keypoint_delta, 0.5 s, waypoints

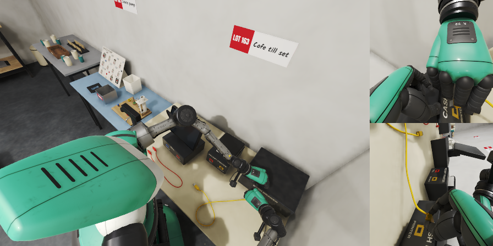R 372 880 304, 42 73 54, -74 -7 67, 1, tips 16 36 123, 16 60 125, 7 45 62, -10 43 56, -22 42 51. L 417 848 339, 44 90 -3, -80 40 45, 15, tips 15 -26 124, 15 -68 125, 7 -43 74, -10 -40 66, -21 -39 59. Base. Camera 963, 2 74 68, 100 -2 0

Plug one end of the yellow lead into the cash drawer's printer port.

R509530499498496507504497500t504530485i506470484m500500500r500500500l501499501 L500510502491504503506496494t500509501i500500500m500500500r500500500l501500499 B500500500
